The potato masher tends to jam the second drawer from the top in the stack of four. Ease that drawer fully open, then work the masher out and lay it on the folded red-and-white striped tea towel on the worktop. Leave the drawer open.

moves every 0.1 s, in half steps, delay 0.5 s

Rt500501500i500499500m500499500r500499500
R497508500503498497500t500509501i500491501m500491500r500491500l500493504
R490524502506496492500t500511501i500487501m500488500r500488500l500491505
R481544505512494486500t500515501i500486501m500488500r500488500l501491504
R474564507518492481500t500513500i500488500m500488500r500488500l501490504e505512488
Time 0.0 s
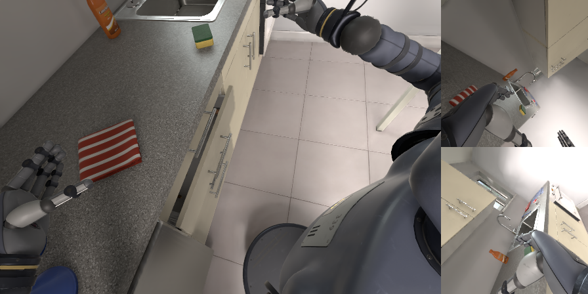C558 R522560392402492518518502598096t515488623i521606624m504606625r487607622l472604602e633605353 L427563289562499579579504438096t515512623i521394624m504394625r487393622l472396602e452637227

R468580507521490478500t500513500i500488500m500488500r500488500l500492503e502514488
R465588505523490475500t500513500i500489500m500488500r500488500l500487502e498516490
R463590503525488474500t500513500i500488500m500488500r500488500l500487501
R464590499525488474500t500511500i500490500m500488500r500488500l500490500
R466590497525488474500t500504500i500497500m500499500r500494500l500495499
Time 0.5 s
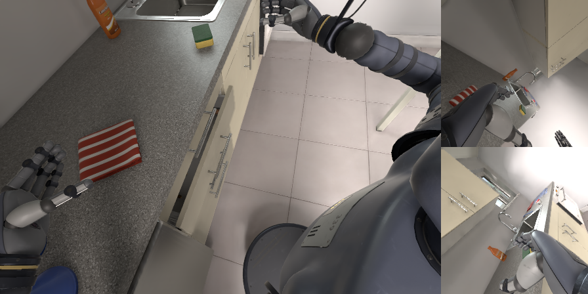C558 R519567393401498514514495599076t515501624i521591626m504594625r488594622l472595607e633606352 L427563289562499579579504438096t515512623i521394624m504394625r487393622l472396602e452637227

R468590494526490472500t501516497i500491498m500496499r500496500l500496499
R469590490526490472500t500500499i500498500m500499500r500498500e487516500
R470590486526488475500t501511498i500491499m500493499e486516498
R471590481526488475500t499494502i500502501m500497501
R474590478526490475500t500496501m500499500
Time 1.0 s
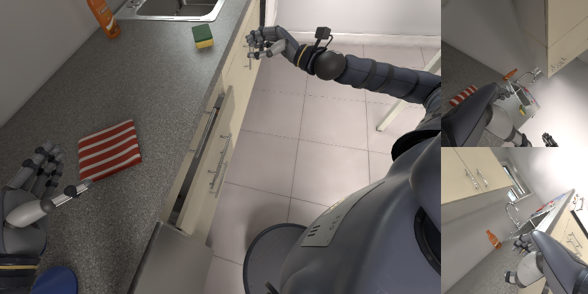C558 R509594393402521505498469595039t515520624i521573626m504575625r488574622l472577610e631612349 L427563289562499579579504438096t515512623i521394624m504394625r487393622l472396602e452637227

R476590472526490475500
R478590466526488475500i500502500
R481588458528488476500t500499500
R483588452529490477500e486530476
R488588446529490477500e489534470
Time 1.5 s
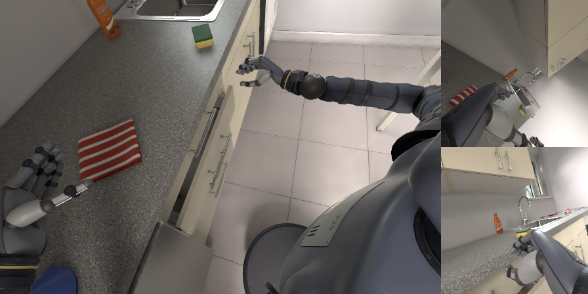C558 R502617390409541503481451585029t515526624i521568625m504571625r488572622l472574609e628616348 L427563289562499579579504438096t515512623i521394624m504394625r487393622l472396602e452637227

R492586438528490479500e491538458
R494586435529488480500e491544445
R494586435533488483500e490548431
R495590441531486484500e482554415
R493590450530484486500e471560395
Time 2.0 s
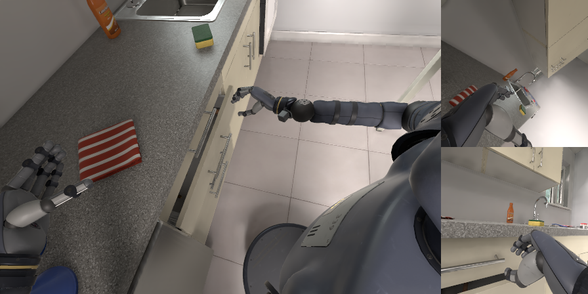C558 R497644378420560509459436566035t515522624i521572625m504572625r488572622l472574609e623627341 L427563289562499579579504438096t515512623i521394624m504394625r487393622l472396602e452637227

R491590458528482485500e453562378
R491590467526482485500e439552379
R495574475520486488500e445534413
R496548483514490493500
R499528492508494496500
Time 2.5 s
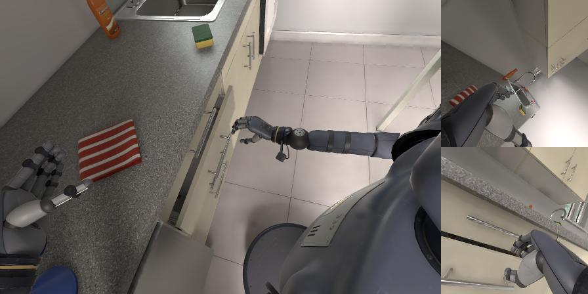C558 R495667362429568518442429540035t515522624i521572625m504572625r488572622l472574609e619641321 L427563289562499579579504438096t515512623i521394624m504394625r487393622l472396602e452637227

hold
R500502500
hold
hold
R493502502
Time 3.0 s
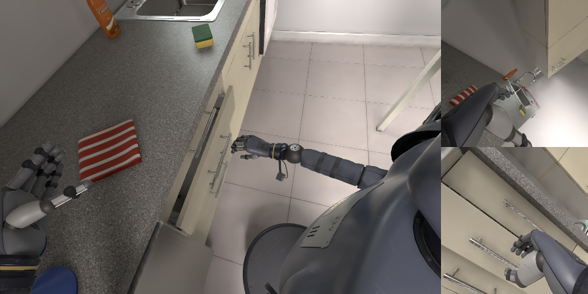C558 R494684356433571522433429521035t515522624i521572625m504572625r488572622l472574609e607649301 L427563289562499579579504438096t515512623i521394624m504394625r487393622l472396602e452637227

R484506507
R470514514498498499500
R458518519
R454520521500498500500
R455520517500498500500
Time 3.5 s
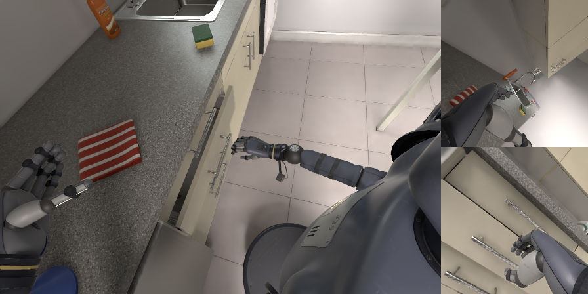C558 R494684356433571522433429521035t515522624i521572625m504572625r488572622l472574609e607649300 L427563289562499579579504438096t515512623i521394624m504394625r487393622l472396602e452637227

R464520515
R473520511i500499500r500499500l500498500
R481518507t500505500i500495500m500495500r500495500l500494500
R483516504r500495500
R489512504i500495500r500495500l500495500
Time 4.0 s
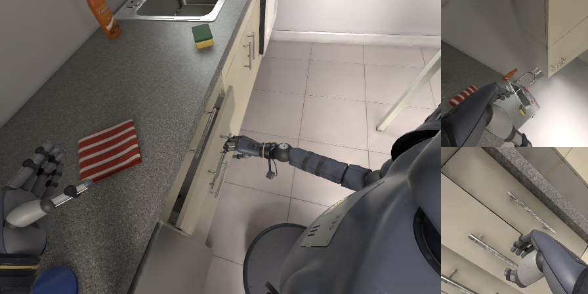C558 R484689361432571520432429520035t515522624i521572625m504572625r488572622l472574609e597651304 L427563289562499579579504438096t515512623i521394624m504394625r487393622l472396602e452637227

Rt500504500i500496500m500496500r500496500
Ri500498500m500499500
Rt501514496i500492498m500496499r500496500l500497500
Rt500504500i500495500m500495500r500495500l500496500
Rr500495500l500495500
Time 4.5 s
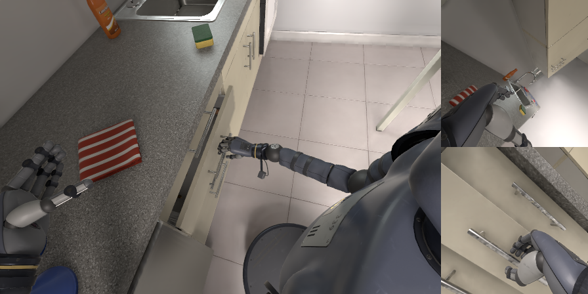C558 R477693363432571520432430520027t515526624i521567625m504568625r488568622l472569609e587651305 L427563289562499579579504438096t515512623i521394624m504394625r487393622l472396602e452637227

Rt499493502i500498501m500496501r500495500l500496500
Ri500496500m500496500r500495500l500496500
Rt500496500i500495500m500495500r500494500l500496500
Ri500495500m500495500r500500499l500496500
Ri500499500m500495500l500496500
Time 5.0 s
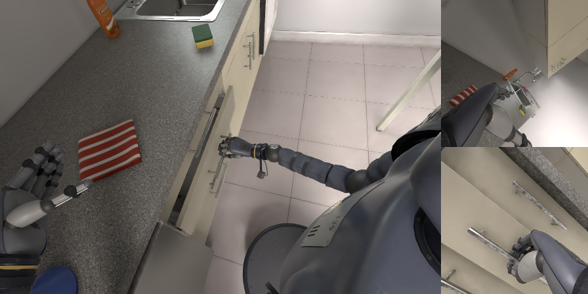C558 R477694363433571520432430520013t516534623i521560625m504563625r488562622l472564609e586651305 L427563289562499579579504438096t515512623i521394624m504394625r487393622l472396602e452637227

Ri500501500m500495500r500501499l500496500
Rt501512497i499493497m500497498r500499500l500494500
Rt502525492i499485494m500494496r500498499
Rt504535485i499479491m501491494r501496498
Rr501495498l501498499
R503500500t504530486i499480491m501490495r501497499l502497499
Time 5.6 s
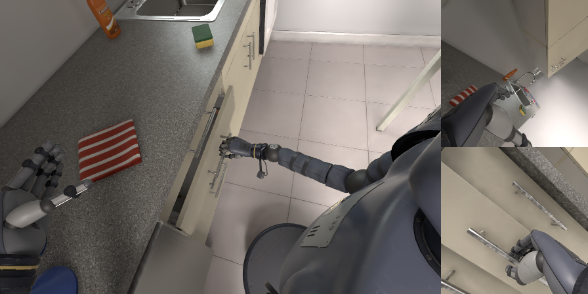C558 R477693363432571520432430520014t515528624i521557626m504556626r487559621l472556609e586651306 L427563289562499579579504438096t515512623i521394624m504394625r487393622l472396602e452637227

Rr500497499
Ri502480491
hold
hold
R508500496
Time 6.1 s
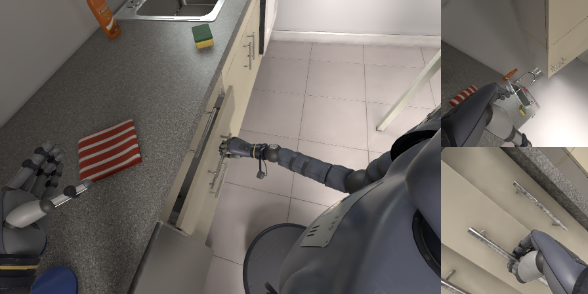C558 R477694363433571520432430520004t515536623i516554625m504555625r488557621l471553609e586651305 L427563289562499579579504438096t515512623i521394624m504394625r487393622l472396602e452637227

R518500494
R532500490
R546500486
R558500483
R568500481
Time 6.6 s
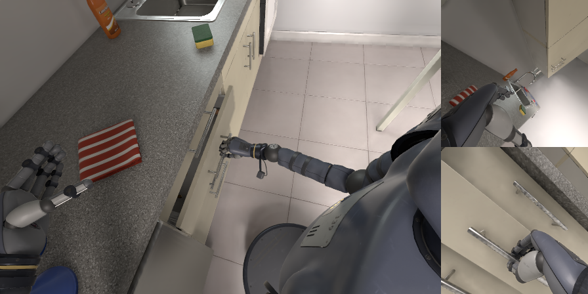C558 R477694363433571520432430519004t516536623i520554625m504555625r487557621l472553609e586651305 L427563289562499579579504438096t515512623i521394624m504394625r487393622l472396602e452637227

R575500479
R579500477
R579498477
R578498479
R576498477
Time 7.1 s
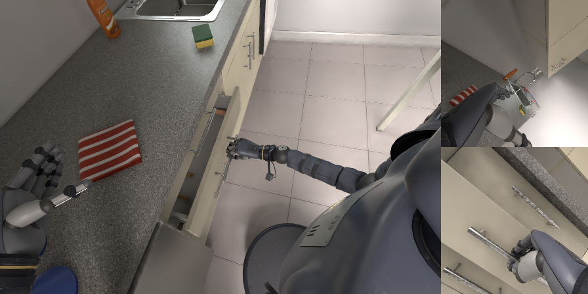C558 R488694360433571520432430519004t516536623i520554625m504555625r487557621l472553609e596651301 L427563289562499579579504438096t515512623i521394624m504394625r487393622l472396602e452637227

R578498479
R578498479
R578498479
R578498479
R578498479
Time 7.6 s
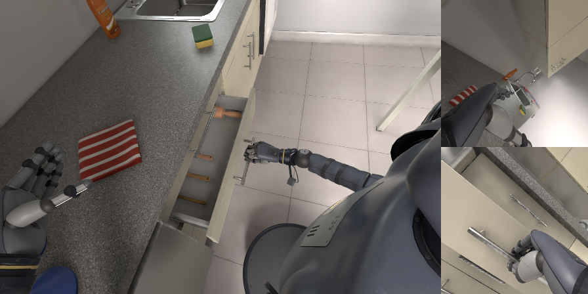C558 R507694354433571520432430520004t516536623i520554625m504555625r487557621l472553609e611648292 L427563289562499579579504438096t515512623i521394624m504394625r487393622l472396602e452637227

R578498479
R578498479
R578498479
R578498479
R578498479
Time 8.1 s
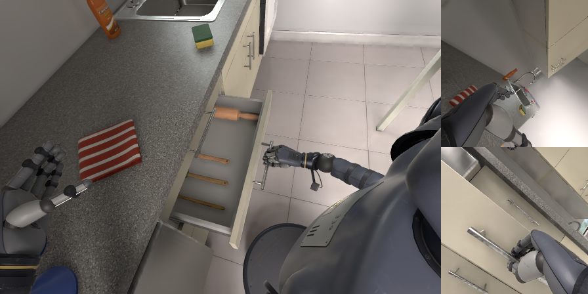C558 R525694349433571520432430520004t516536623i520554625m504555625r487557621l472553609e620643285 L427563289562499579579504438096t515512623i521394624m504394625r487393622l472396602e452637227

R579498480
R579498480
R579496480
R579496480
R579496480
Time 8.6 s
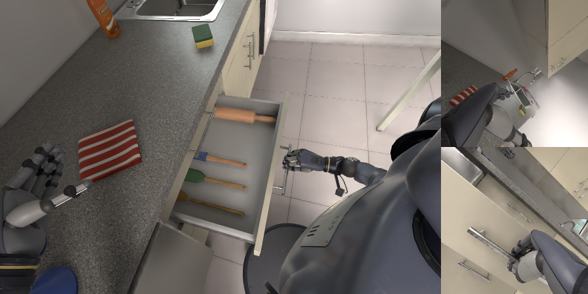C558 R546694342433571520432430520004t516536623i520554625m504555625r487557621l472553609e631635275 L427563289562499579579504438096t515512623i521394624m504394625r487393622l472396602e452637227

R579496480
R579496480
R576496480
R573496481
R565496484
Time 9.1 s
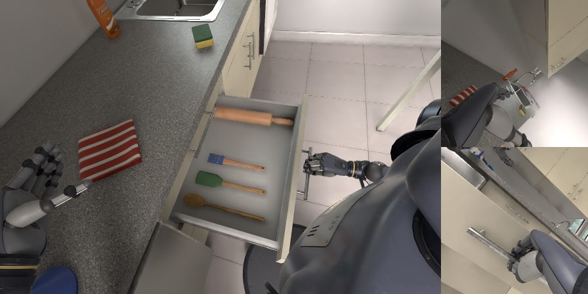C558 R563694337433571520432430520004t516536623i520554625m504555625r487557621l472553609e637629271 L427563289562499579579504438096t515512623i521394624m504394625r487393622l472396602e452637227

R557496488
R543496492
R531496494
R520496498499500502500
hold
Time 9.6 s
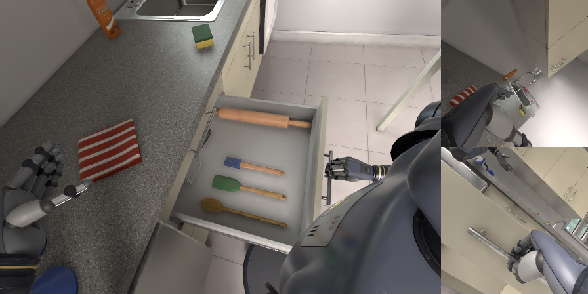C558 R582694332433571520432430520004t516535623i520554625m505554625r488557621l472553609e642622267 L427563289562499579579504438096t515512623i521394624m504394625r487393622l472396602e452637227

hold
hold
R507496501
R512496502
R516496500
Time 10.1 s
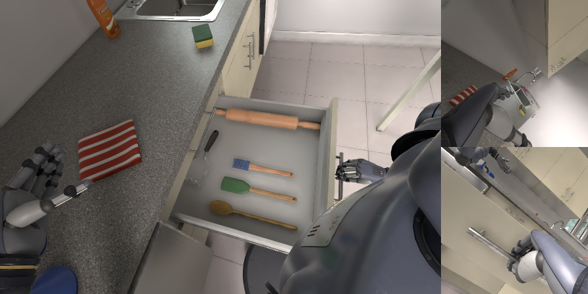C558 R590694329432571520432429520004t516535623i520554625m505554625r488557621l472553609e644619267 L427563289562499579579504438096t515512623i521394624m504394625r487393622l472396602e452637227

R517496498
R517496498
R517496498
R517496498
R517496498
R516496500
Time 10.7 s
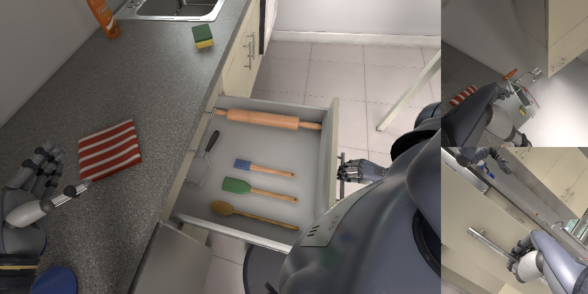C558 R591694329432571520432430519004t516535623i520554625m505554625r488557621l472553609e645619267 L427563289562499579579504438096t515512623i521394624m504394625r487393622l472396602e452637227

R516496500
R517496498
R517496498
R502500501500500500500
R502498501
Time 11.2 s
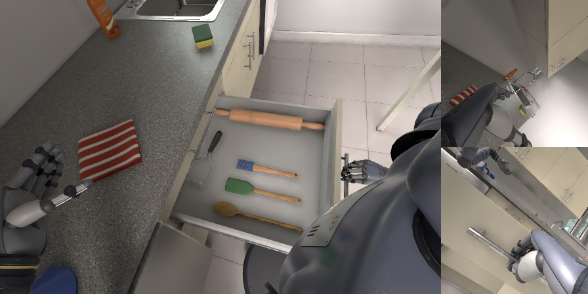C558 R594694328432571520432430519004t516535623i520554625m505554625r488557621l472553609e645618267 L427563289562499579579504438096t515512623i521394624m504394625r487393622l472396602e452637227

hold
hold
R504498501497502500500
hold
R501500498500500500500
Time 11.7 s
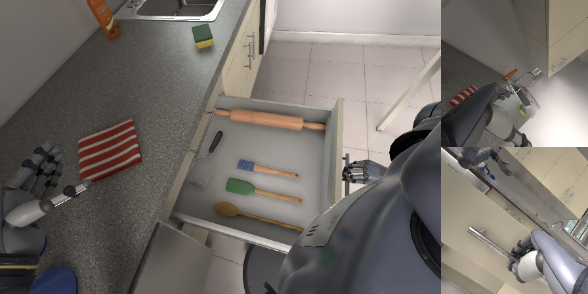C558 R595694328432571520432430519003t516536623i520554625m505554625r488557621l472553609e645618267 L427563289562499579579504438096t515512623i521394624m504394625r487393622l472396602e452637227

hold
hold
hold
R500500500500500500500
hold
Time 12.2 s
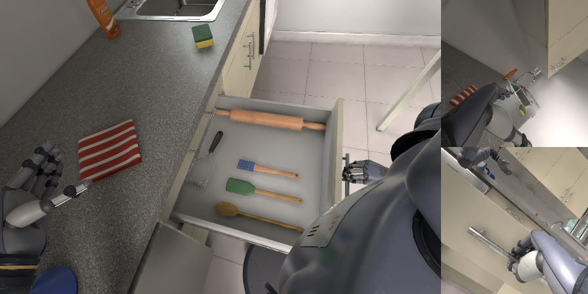C558 R595694328433571520432430519003t516536623i520554625m505554625r488557621l472553609e645618267 L427563289562499579579504438096t515512623i521394624m504394625r487393622l472396602e452637227

hold
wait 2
R502498501t501517494i500489496m500495498r500499500l500499500
R503496503496502502500t500502500i500499500m500499500r500499500l500499500
R505494504t500499500i500501500m500501500r500501500l500502500
R503496503496502502500t500498499i500502499m500503499r500503500
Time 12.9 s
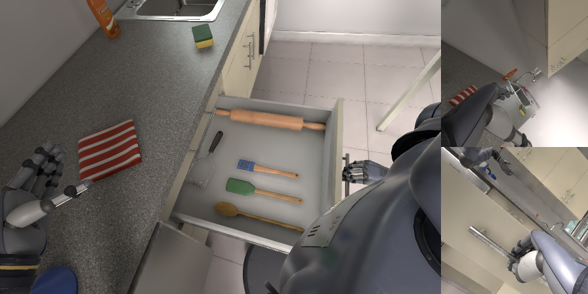C558 R595694328433571521431430518003t516536623i520554625m505554625r488557621l472552609e645618267 L427563289562499579579504438096t515512623i521394624m504394625r487393622l472396602e452637227

R503498503t500498499i500503499m500504499r500504500l499503500
Rt499495500i500510500m500509500r500508500l500510500
Rt499489501i500515500m500512501r500510500l500516500
Rt499491501i501512500
Rt499496501i501505500m500505500l500509500
Rt500501500r500502501l500504500
Rt500502500
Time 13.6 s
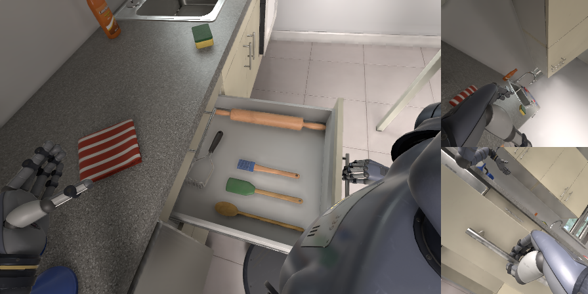C558 R595693328432571519432430521011t516532623i520557625m504557625r487559621l472554609e646618267 L427563289562499579579504438096t515512623i521394624m504394625r487393622l472396602e452637227

hold
R501498498
hold
hold
hold
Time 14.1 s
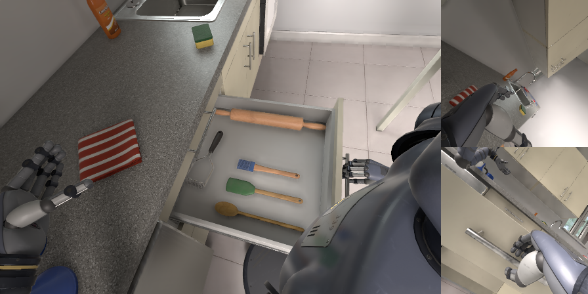C558 R595693328432571519432429521030t515524624i521569625m504569625r487570622l472572609e646618267 L427563289562499579579504438096t515512623i521394624m504394625r487393622l472396602e452637227

R506494499
R515484497
R527472499500498503500t500494500i500505500m500506500r500505500l500506500
R539460509501496508500
R547448528497492516500t500493500i500507500m500507500r500507500l500507500
R547438553494486523500m500504500
R535430571491482526500
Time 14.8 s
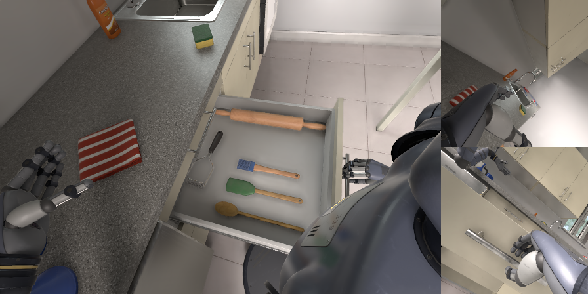C558 R596692328432571519432430521030t515524624i521569625m504569625r487570622l472572609e646617267 L427563289562499579579504438096t515512623i521394624m504394625r487393622l472396602e452637227

R516426578489480522500
R490426575487480515500
R461428569484482507500
R436436561483486499500
R418448551482490490500e513480544
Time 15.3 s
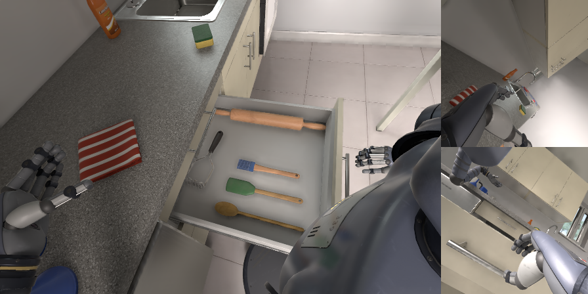C558 R607679335422562512440422518044t515517624i521577625m504577625r487577622l472579609e652613273 L427563289562499579579504438096t515512623i521394624m504394625r487393622l472396602e452637227

R406464544482492485500
R398476538483494483500
R394488534483498483500
R391496531483500483500
R390504528484500482500
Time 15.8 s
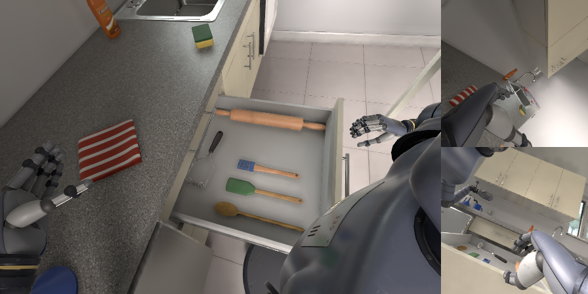C558 R598660353417556491444420520045t515517624i521577625m504577625r487578622l472580609e658609292 L427563289562499579579504438096t515512623i521394624m504394625r487393622l472396602e452637227

R390512526484502482500
R391518524486504483500
R393524525487504484500
R396528525487504484500
R396532525486506486500e443532572
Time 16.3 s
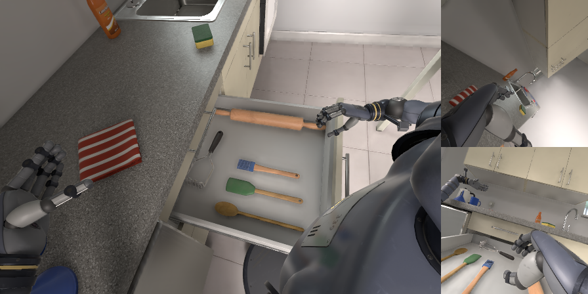C558 R568656362429566475430435530045t515517624i521577625m504577625r487578622l472580609e658605312 L427563289562499579579504438096t515512623i521394624m504394625r487393622l472396602e452637227

R397536526487506487500
R396538525488506490500
R396540528491506490500
R396542528491506490500
R399542528491506492500
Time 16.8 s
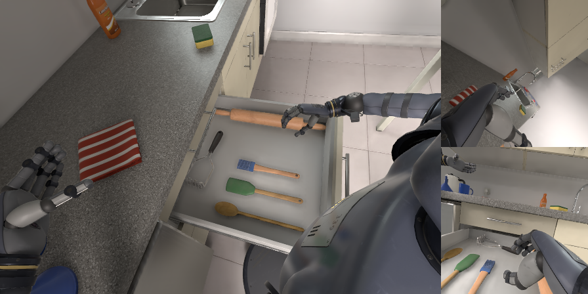C558 R540663368438571467423451540045t515517624i521577625m504577625r487578622l472580609e647609334 L427563289562499579579504438096t515512623i521394624m504394625r487393622l472396602e452637227

R399542528491506492500
R400542529491506492500
R399540530494506492500
R405538530495506493500e395528514
R413534529497506495500
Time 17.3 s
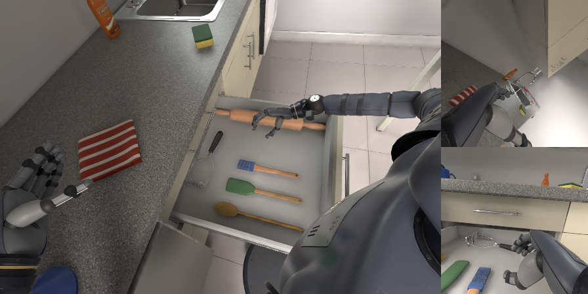C558 R516672375443572462421462548045t515517624i521577625m504577625r487578622l472580609e630617347 L427563289562499579579504438096t515512623i521394624m504394625r487393622l472396602e452637227

R430528522497504495500
R449518517498504496500
R470510511
hold
R498500499500500500500
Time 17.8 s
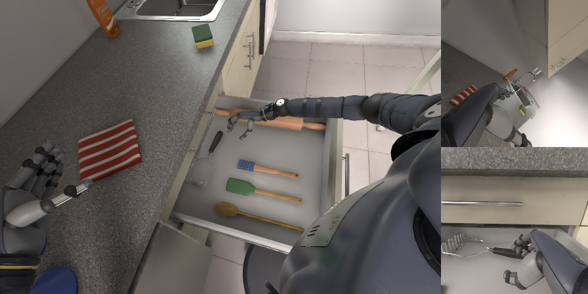C558 R488684383445573459421471555045t515517624i521577625m504577625r487578622l472580609e597627354 L427563289562499579579504438096t515512623i521394624m504394625r487393622l472396602e452637227

hold
hold
R488504495
R475508492
R462510486
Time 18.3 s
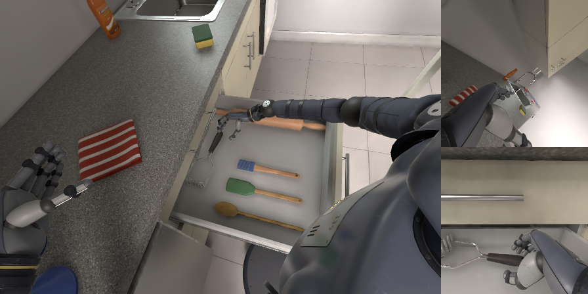C558 R480686386446573459422473556045t515517624i521577625m504577625r487578622l472580609e587627355 L427563289562499579579504438096t515512623i521394624m504394625r487393622l472396602e452637227

R457510485503500500500
R456512484
R462516486
R472520487
R482522490
